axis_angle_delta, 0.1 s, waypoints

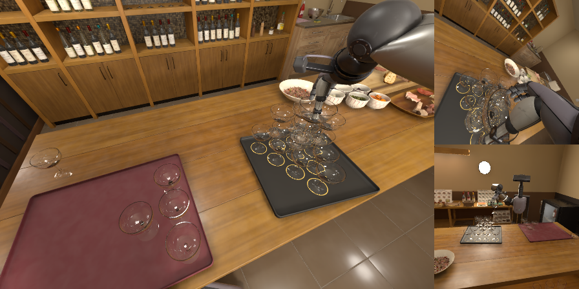R 513 -184 1266, 0 0 -100, 97 -25 0, 81, tips 9 -8 104, 18 86 104, 3 88 103, -11 86 101. Base. Camera 130 8 1500, 68 9 -72, 13 -99 0

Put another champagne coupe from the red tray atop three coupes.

position: 2.2 -8.5 0.6; rotation: -0.02 0.00 -1.00 21.1; gripper: 6.8; thumb: 0.0 1.3 0.3; index: 0.0 -0.3 0.1; middle: 0.0 -0.4 0.0; ring: 0.1 -0.3 0.0
base: 0.0 0.0 -0.1
